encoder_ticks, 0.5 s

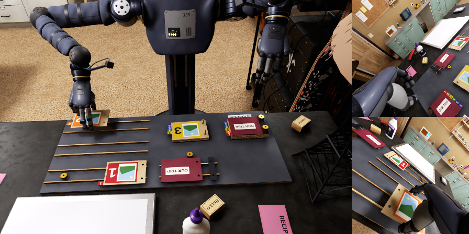R joints 36 89 -48 132 51 -56 54, 439 -343 826, 2 0 -100, 100 1 2, 86, tips 15 -2 125, 24 98 126, 7 98 125, -9 40 59, -21 40 54. L joints 129 57 -107 110 92 -69 40, 527 220 1049, 0 0 -100, -97 25 0, 26, tips 15 -26 124, 24 -67 125, 7 -67 125, -10 -41 66, -21 -39 60. Torso joints 571. Base. Camera 1180 -25 1491, -74 -1 -68, 2 100 -4
2463,3058,1507,3549,2632,1406,2659,86,15,-2,125,24,98,126,7,98,125,-9,40,59,-21,40,54,3516,2691,830,3296,3095,1265,2503,26,15,-26,124,24,-67,125,7,-67,125,-10,-41,66,-21,-39,60,571,0,0,2048

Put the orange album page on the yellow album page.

2583,2765,1448,3589,2519,1101,2755,71,15,10,126,23,93,127,6,91,125,-10,42,57,-21,42,51,3517,2691,830,3295,3097,1264,2502,26,15,-27,124,24,-68,126,7,-67,125,-10,-41,66,-21,-39,60,570,0,0,2048
